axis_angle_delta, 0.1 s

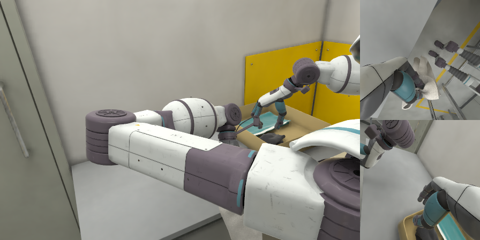R 656 -181 182, -1 0 -100, 71 70 0, 46, tips 21 25 153, 30 91 155, 6 91 154. L 441 124 134, -86 45 -25, -22 11 97, 0, tips 12 -42 153, 29 -59 154, 5 -66 156. Base. Camera -85 524 704, 83 -35 -44, -42 -90 -8

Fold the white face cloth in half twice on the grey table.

right position: 0.0 0.0 0.0; gripper: 4.5; thumb: 0.0 -0.1 0.0; index: 0.0 0.0 0.0; middle: 0.0 0.0 0.0
left position: 0.1 0.0 -0.1; rotation: -0.42 -0.84 0.36 6.1; gripper: 0.0; thumb: 1.3 -3.7 -1.4; index: -0.1 2.0 -1.0; middle: 0.1 1.5 -0.8
base: 0.0 0.0 0.0
